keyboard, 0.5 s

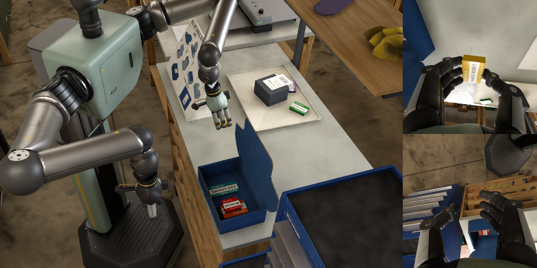R -158 1045 692, 0 100 1, -18 -1 98, 37, tips 0 -28 145, 23 26 146, 0 26 147, -23 27 147. L 75 1092 1133, 23 97 -5, -20 10 98, 34, tips 0 31 145, 23 -20 146, 0 -20 147, -23 -20 146. Base. Camera 1225, 0 72 70, 100 1 0

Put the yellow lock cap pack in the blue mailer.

R> a1 s1 x1 L> a29 s111 q3 x15 thumb 0 3 1 index 0 -2 0 middle 0 -1 0 ring 0 -2 1
